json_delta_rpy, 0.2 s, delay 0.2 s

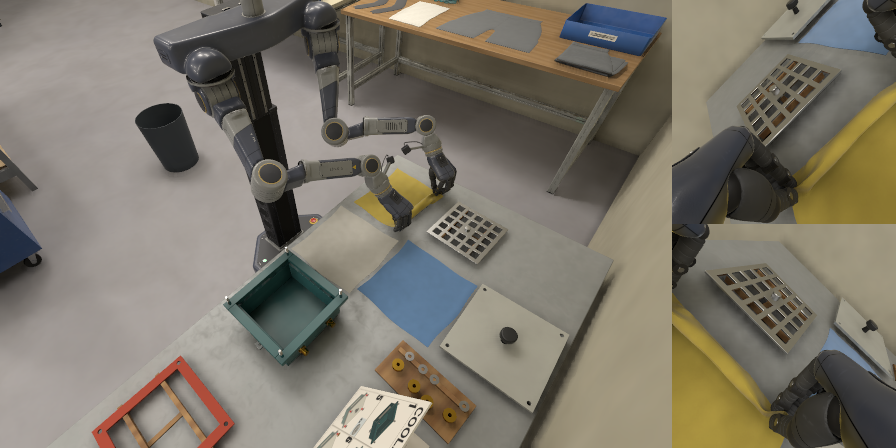R 580 32 25, 4 1 -100, 99 16 4, 0, tips 15 37 125, 20 51 126, 3 52 125, -13 51 122, -29 53 110. L 592 233 24, 4 -1 -100, -97 25 -4, 0, tips 14 -39 125, 19 -51 126, 4 -50 125, -13 -51 122, -29 -53 110. Base. Camera 976 -631 916, -47 44 -76, 73 68 -5

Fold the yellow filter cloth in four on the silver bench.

{"right": {"grip": 0.49, "thumb": {"thumb_x": 0.0, "thumb_y": -1.2, "thumb_z": 0.0}, "index": {"index_x": -0.1, "index_y": 2.3, "index_z": -0.9}, "ring": {"ring_x": 0.8, "ring_y": 0.6, "ring_z": -0.8}, "little": {"little_x": 1.0, "little_y": 2.5, "little_z": -0.4}}, "left": {"grip": 0.49, "thumb": {"thumb_x": 0.1, "thumb_y": 1.6, "thumb_z": 0.1}, "index": {"index_x": 0.1, "index_y": -1.2, "index_z": -0.1}, "middle": {"middle_x": -0.6, "middle_y": -4.0, "middle_z": -0.5}, "ring": {"ring_x": 0.9, "ring_y": 0.1, "ring_z": -0.7}}}
